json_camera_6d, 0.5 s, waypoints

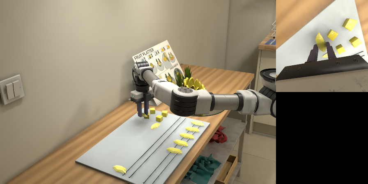R 25 102 1441, 3 92 38, 79 -25 56, 28. Base. Camera 718, -4 -92 -39
{"arm": {"position": [0.025, 0.102, 1.441], "rotation": [-0.611, -0.285, 0.739, 0.791, -0.253, 0.557], "gripper": 0.028}, "base": [0.000, 0.000, 0.000]}

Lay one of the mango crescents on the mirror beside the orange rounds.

{"arm": {"position": [0.215, 0.062, 1.483], "rotation": [-0.860, -0.173, 0.480, 0.510, -0.345, 0.788], "gripper": 0.026}, "base": [0.000, 0.000, 0.000]}
